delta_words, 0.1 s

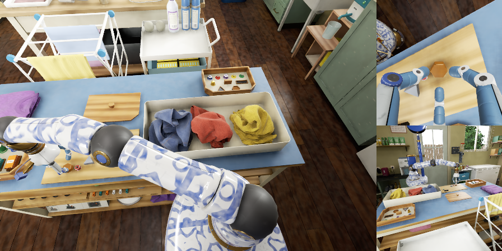R -483 681 261, 0 100 0, -62 0 78, 40, tips 0 -28 147, 24 14 147, -24 14 147. Base. Camera 737, 0 84 54, 100 0 0

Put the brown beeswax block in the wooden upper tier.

R down 1 tipaway 0 close 1t500500500i500500500m500499500
